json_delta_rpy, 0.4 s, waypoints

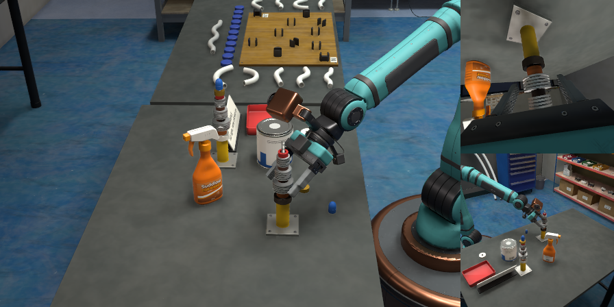R 647 241 131, 73 30 -62, -38 92 0, 78. Camera 939 1421 967, -12 -84 -53, -98 17 -4

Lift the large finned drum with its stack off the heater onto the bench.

{"arm": {"position": {"x": -0.2, "y": -0.4, "z": -0.1}, "rotation": {"roll": 0.2, "pitch": -0.3, "yaw": 0.0}, "grip": 0.38}}
